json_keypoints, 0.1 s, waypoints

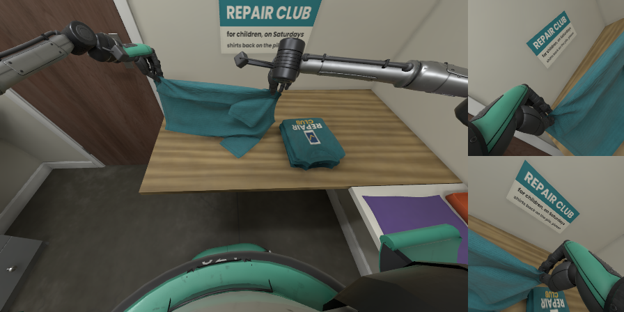R 582 -219 239, 29 -13 -95, 87 -38 32, 0, tips 12 35 125, 22 48 125, 7 52 127, -12 47 122, -28 49 110. L 714 172 239, 25 -20 -95, -74 60 -32, 0, tips 17 -35 125, 22 -51 126, 4 -50 126, -13 -47 121, -27 -49 110. Base. Head -9 49. Camera 112 -11 531, 58 -10 -81, -15 -99 1
{"right": {"points": [546.4, -204.2, 352.3, 573.0, -215.5, 235.4, 590.5, -223.1, 241.8], "thumb": [12.1, 34.9, 124.6], "index": [21.6, 48.4, 125.0], "middle": [7.1, 51.8, 127.4], "ring": [-12.4, 46.6, 122.0], "little": [-27.6, 49.0, 109.6]}, "left": {"points": [684.7, 195.7, 352.9, 706.9, 177.8, 235.9, 721.9, 165.7, 242.4], "thumb": [16.7, -35.2, 124.7], "index": [21.6, -51.0, 125.9], "middle": [3.7, -50.0, 125.6], "ring": [-12.5, -47.0, 121.3], "little": [-27.2, -49.3, 109.5]}, "base": [0.0, 0.0, 0.000], "head": [-0.150, 0.861]}

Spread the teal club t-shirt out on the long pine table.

{"right": {"points": [565.7, -212.5, 337.5, 590.4, -222.3, 220.1, 608.2, -230.1, 226.2], "thumb": [18.2, 67.6, 109.9], "index": [19.5, 32.7, 117.3], "middle": [4.8, 40.8, 120.7], "ring": [-12.4, 46.5, 122.0], "little": [-27.7, 49.8, 109.6]}, "left": {"points": [704.9, 187.4, 338.5, 725.3, 171.8, 220.9, 740.2, 159.8, 226.8], "thumb": [19.1, -66.9, 110.8], "index": [19.1, -31.2, 116.3], "middle": [4.3, -42.0, 120.8], "ring": [-12.4, -47.2, 121.6], "little": [-27.1, -50.2, 109.5]}, "base": [0.0, 0.1, 0.000], "head": [-0.154, 0.861]}
